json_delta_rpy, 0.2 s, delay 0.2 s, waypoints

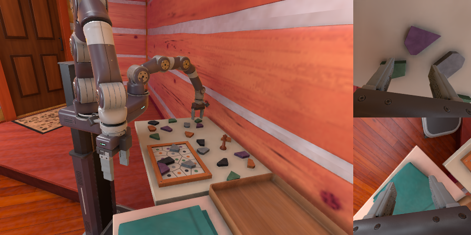R 307 -381 252, -1 0 -100, 1 100 0, 65. L 343 600 57, 0 -1 -100, -67 -74 1, 69. Base. Camera 608 -771 614, -28 88 -38, 94 32 5

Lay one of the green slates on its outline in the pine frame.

{"right": {"position": {"x": 0.1, "y": 0.2, "z": 0.0}, "rotation": {"roll": -0.2, "pitch": -0.4, "yaw": 0.5}}, "left": {"position": {"x": -5.4, "y": 40.4, "z": -7.4}, "rotation": {"roll": 0.4, "pitch": 0.2, "yaw": 9.5}}, "base": {"forward": -0.2, "left": -0.1, "turn_left": 0.0}}
